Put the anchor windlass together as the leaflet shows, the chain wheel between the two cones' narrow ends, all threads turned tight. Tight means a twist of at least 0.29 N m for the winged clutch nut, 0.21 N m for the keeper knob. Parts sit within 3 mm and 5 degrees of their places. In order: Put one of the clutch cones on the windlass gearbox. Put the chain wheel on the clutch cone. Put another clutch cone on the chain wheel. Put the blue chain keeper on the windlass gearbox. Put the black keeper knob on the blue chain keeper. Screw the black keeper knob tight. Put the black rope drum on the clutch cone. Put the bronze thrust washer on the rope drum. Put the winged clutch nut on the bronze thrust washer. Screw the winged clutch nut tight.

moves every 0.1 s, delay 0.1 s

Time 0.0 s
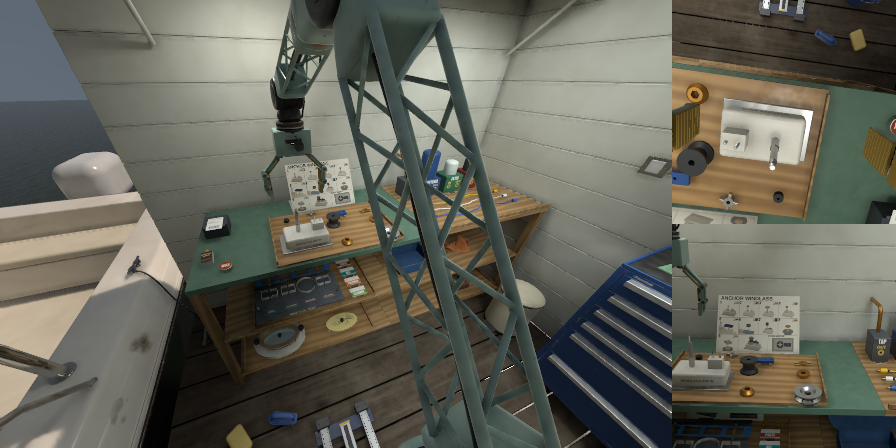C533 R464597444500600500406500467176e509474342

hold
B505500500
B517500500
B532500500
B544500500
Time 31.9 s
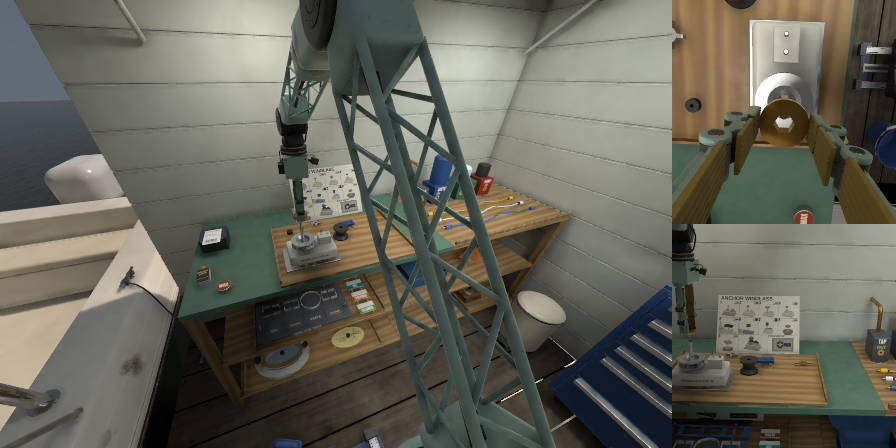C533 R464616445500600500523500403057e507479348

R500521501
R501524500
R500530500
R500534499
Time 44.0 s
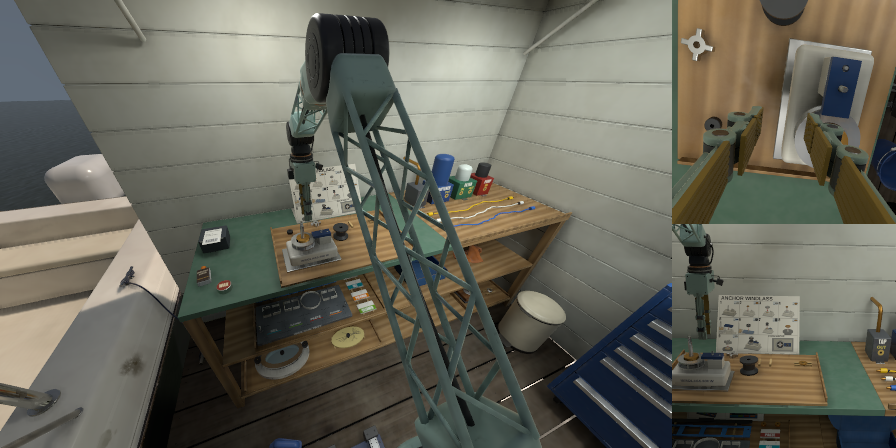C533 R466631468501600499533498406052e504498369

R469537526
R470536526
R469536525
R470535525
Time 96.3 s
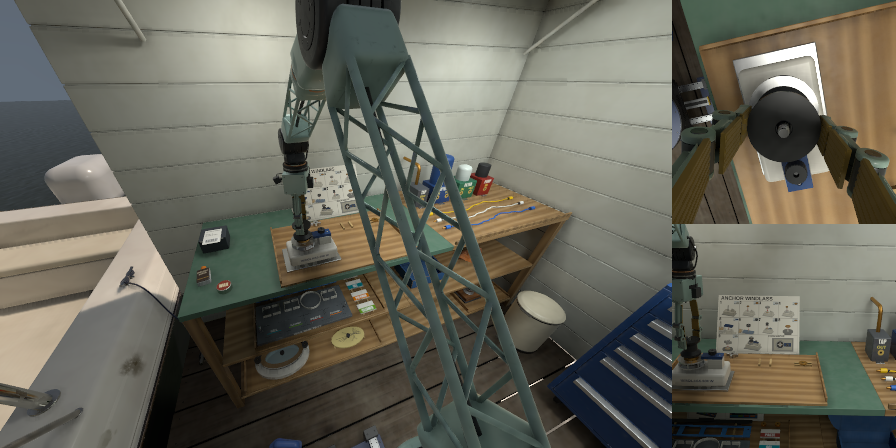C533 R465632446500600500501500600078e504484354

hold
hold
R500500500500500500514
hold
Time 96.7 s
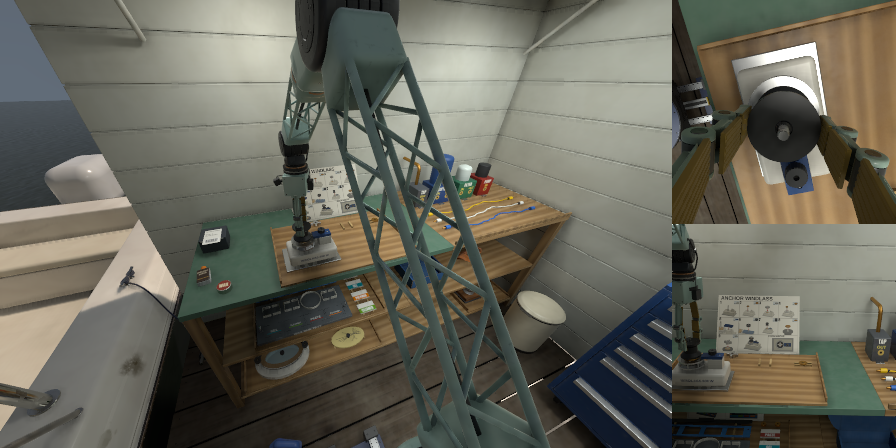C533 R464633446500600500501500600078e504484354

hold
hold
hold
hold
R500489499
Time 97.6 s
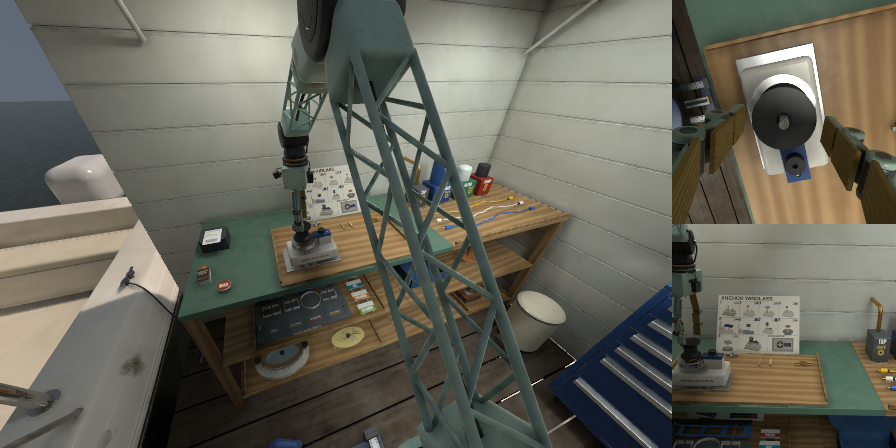C533 R465624446500600501501499600086e506481351

R527490523499498500500
R534505530499497500500
R538513532500497500500
R539518532501498499500
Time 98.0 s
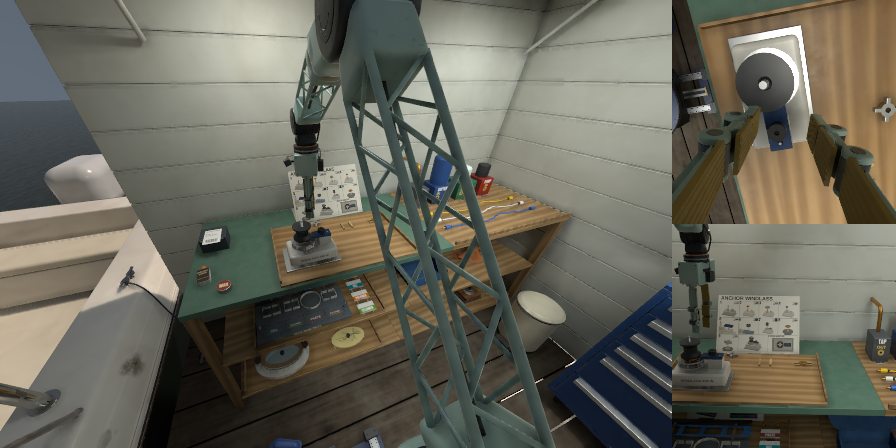C533 R476618455499600499497501600059e512483355

R538520532501498499500
R537521532501498499500
R538522532501498499500
R537522531502498499500
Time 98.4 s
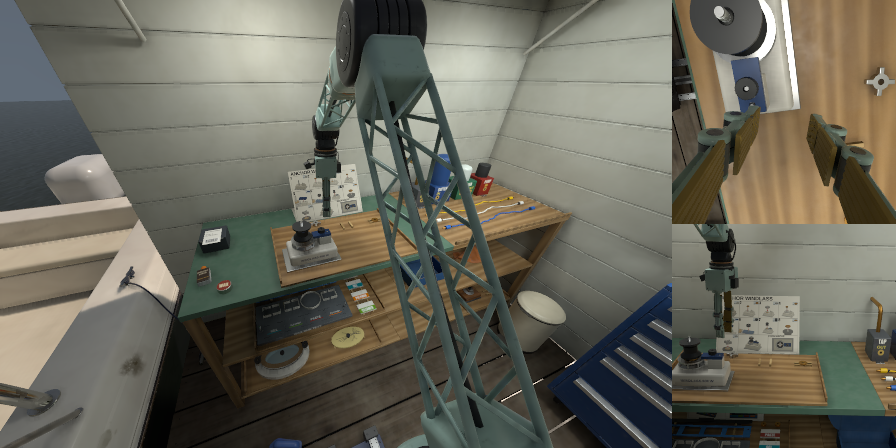C533 R493626469500600499493501600059e519491367

R536522531502497500500
R537522531
R538523532502498499500
R537522531502497499500
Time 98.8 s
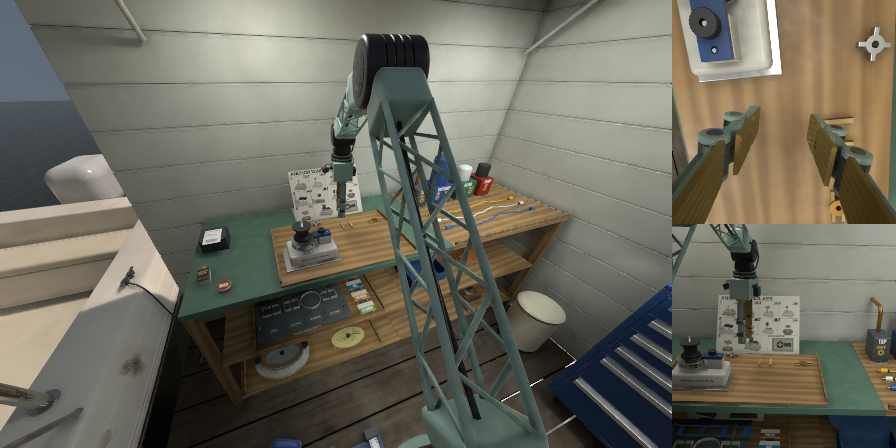C533 R509635483499600498490501599059e527502378

R536521531502497499500
R537522531502498499500
R536522531502498499500
R537522531501498499500
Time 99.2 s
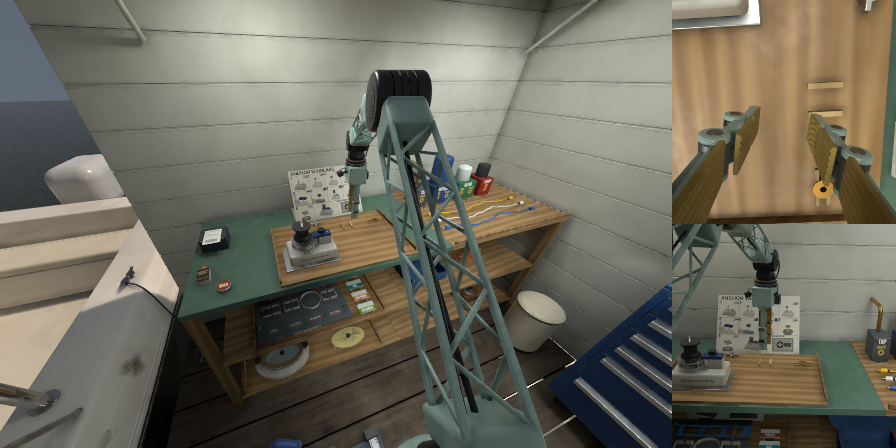C533 R525644497499600499486501599059e535515389

R537522532502498499500
R537523532502498500500
R536522531502497500500
R536522531502497499500
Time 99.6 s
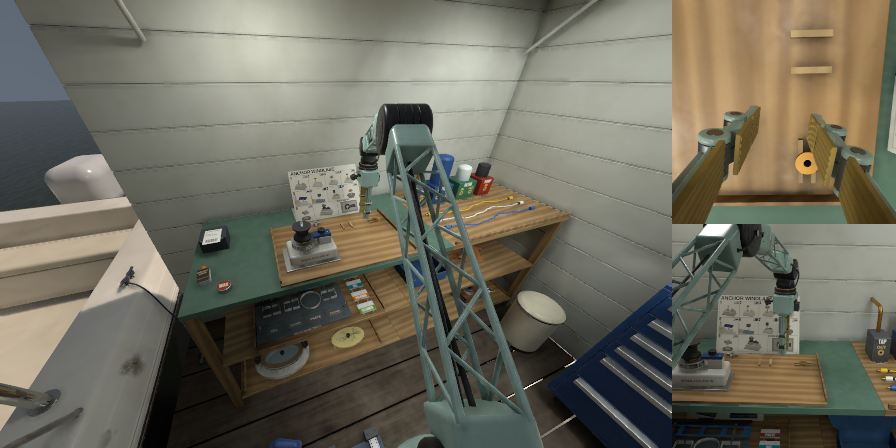C533 R541653510499600498482502598059e544532400

R533521529502498499500
R526516523502498499500
R517512516502498499500
R508505508
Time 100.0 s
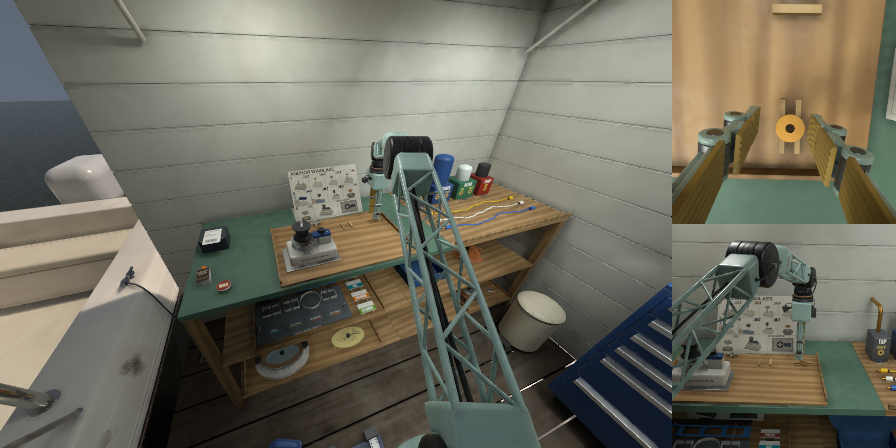C533 R555662522499600498478502598059e552551408

hold
hold
hold
R500509501
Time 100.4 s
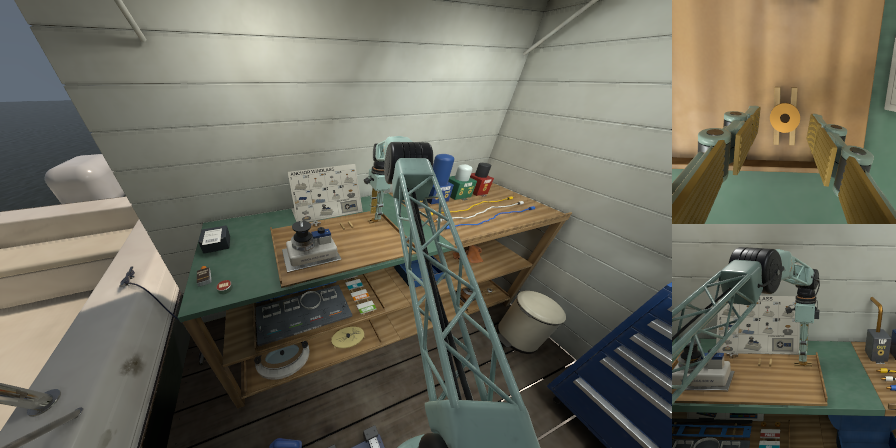C533 R557663524500600500477500597059e553554409

R501516502
R500518501
R500512500
R500505500
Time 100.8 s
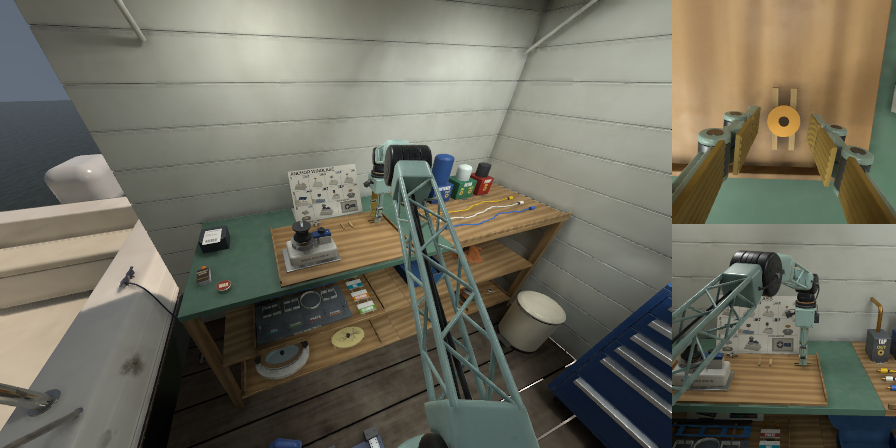C533 R558669524500600499477501597059e553557410

hold
hold
R500499500500500500468
hold
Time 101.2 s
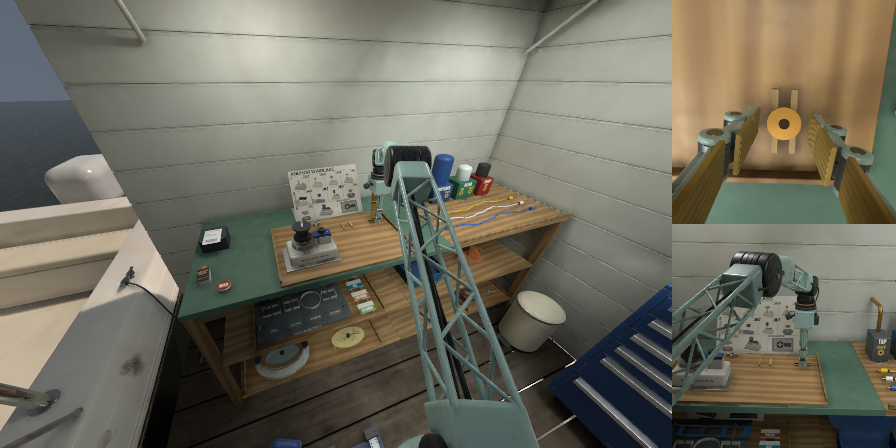C533 R558670524500600500477500597059e553557410

hold
hold
hold
hold
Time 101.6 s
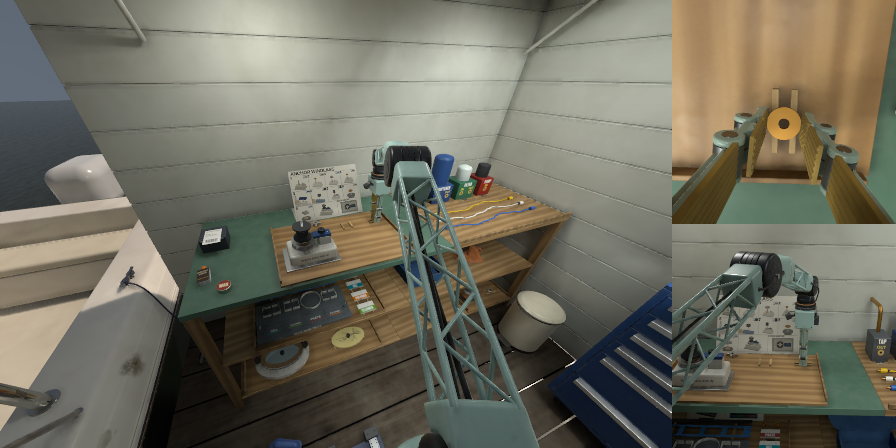C533 R558670524500600500477500597039e553557410

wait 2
R497490498500498500500
R492480494500495500500
R482472485500491500500
R472474476500488500500
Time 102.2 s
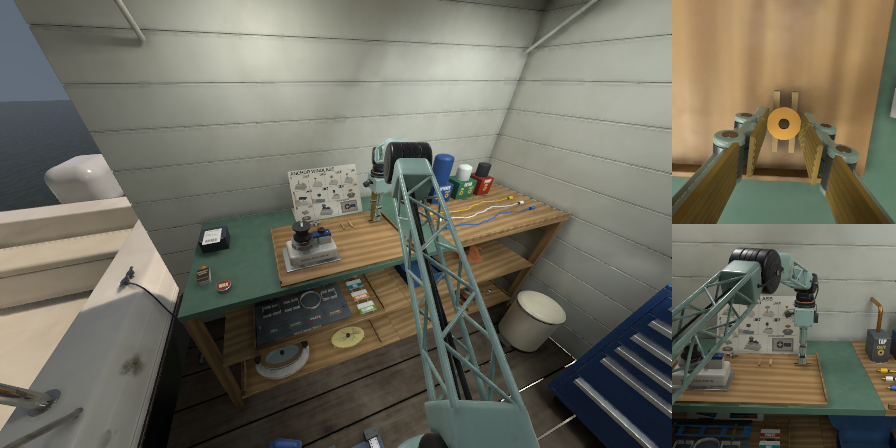C533 R556666523500600500474500597039e552553409

R466475470499486500500
R463477469499486500500
R463480469498486500500
R463479469498486500500
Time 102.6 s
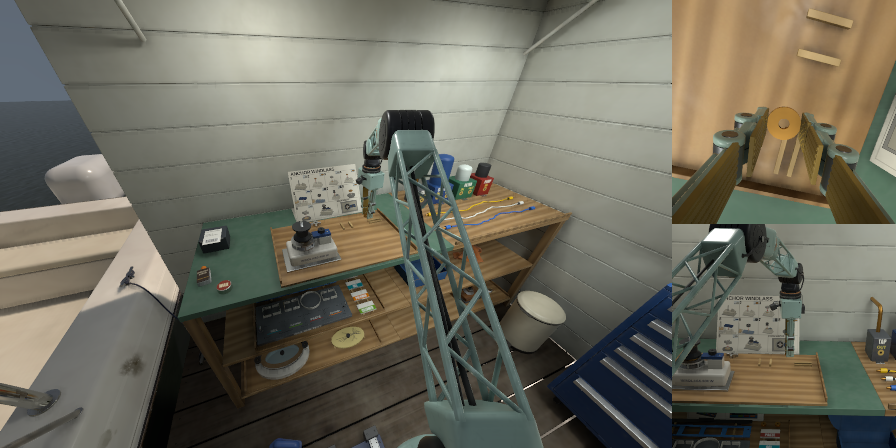C533 R542655511500600502455498589039e544530399

R464479469498486500500
R463479469498486501500
R463479470498486501500
R463479470498486500500
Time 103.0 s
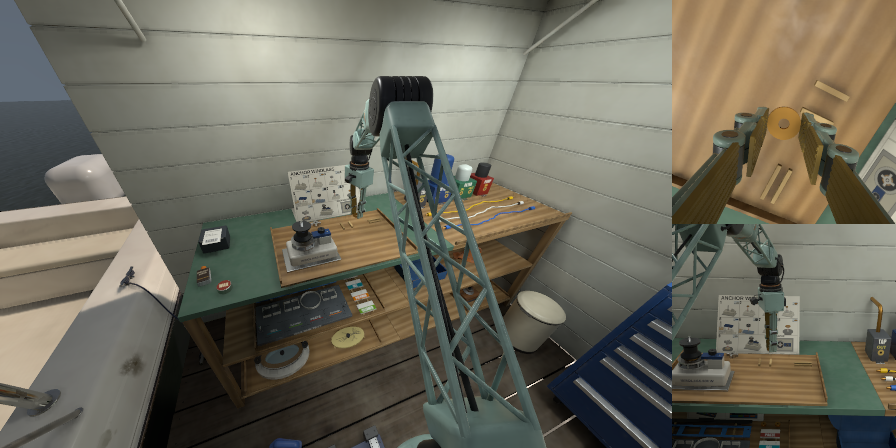C533 R526646498501600502437499578039e535514388

R464479469498486500500
R464479469498486500500
R464479470498486501500
R463480470497486501500
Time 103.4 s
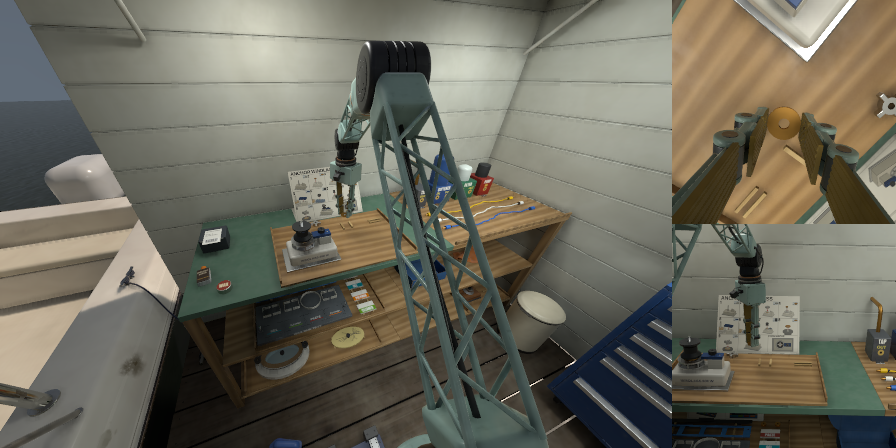C533 R510637484501600502422499562039e527501378

R463480470498486500500
R463480470498487500500
R463479469498487500500
R463479470498486501500
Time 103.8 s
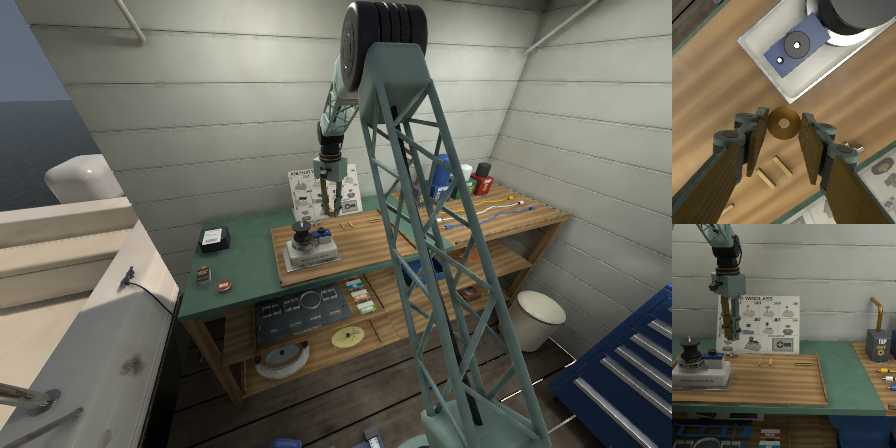C533 R494628471501600502411500545039e519491367

R463481469498486501500
R463484469498486501500
R462490469498486500500
R464494470498486500500
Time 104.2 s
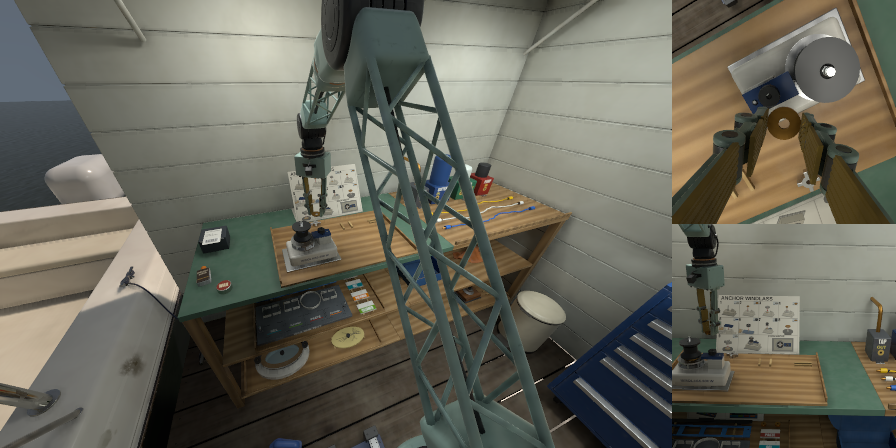C533 R478620457500600501403500524039e512483356

R471499477499486501500
R481501484499487501500
R491501493499492501500
R497500499
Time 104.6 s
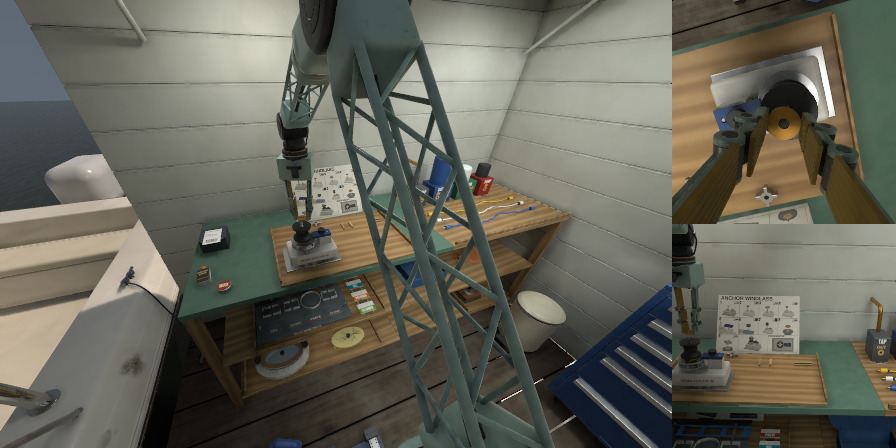C533 R465619446501600501400501504039e506480349

hold
hold
R500506500
R500511500
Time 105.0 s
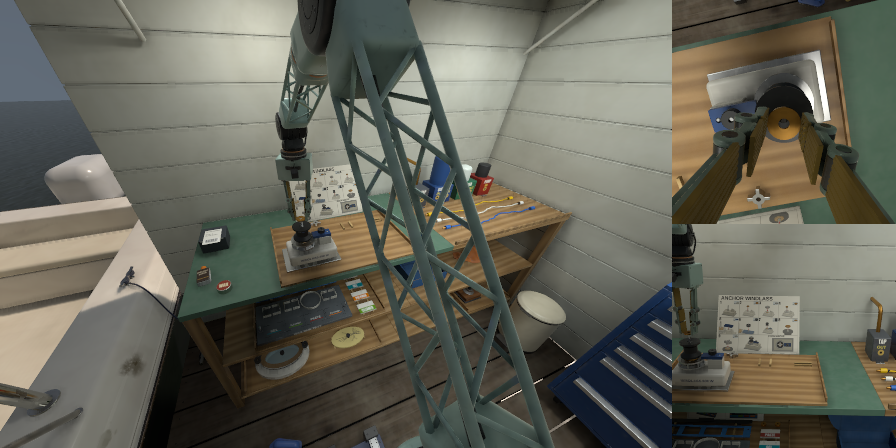C533 R464619446500600500400500501039e506480349

R500512501
R500509500
R500509500
R500509500
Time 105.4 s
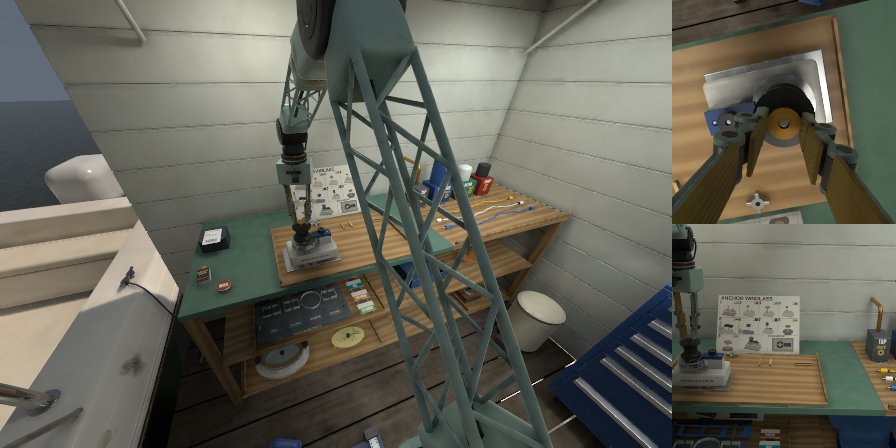C533 R464624446500600500400500501039e505481351

R500508500
R500507500
hold
hold
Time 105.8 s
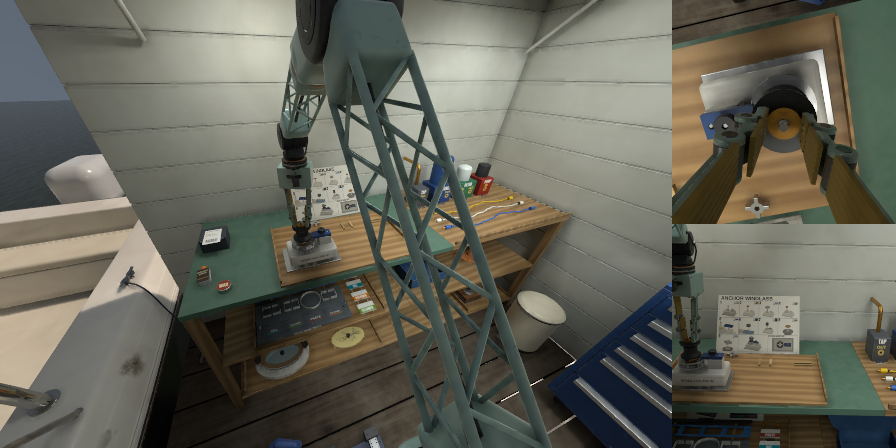C533 R464627446500600500400500501039e505482352

hold
R500501500500500500513
hold
hold
hold
